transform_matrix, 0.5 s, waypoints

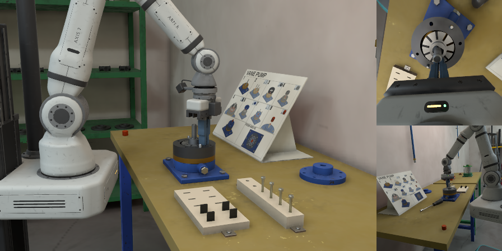R 436 38 98, 0 0 -100, 62 79 0, 3. Base. Camera 352 -1056 368, 3 98 -20, 100 -3 0
matrix: -0.786 0.618 -0.003 0.436 0.618 0.786 -0.002 0.038 0.001 -0.004 -1.000 0.098; gripper: 0.003
base: 0.000 0.000 0.000

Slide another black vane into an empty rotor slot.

matrix: -0.786 0.618 -0.003 0.436 0.618 0.786 -0.003 0.038 0.001 -0.004 -1.000 0.098; gripper: 0.020
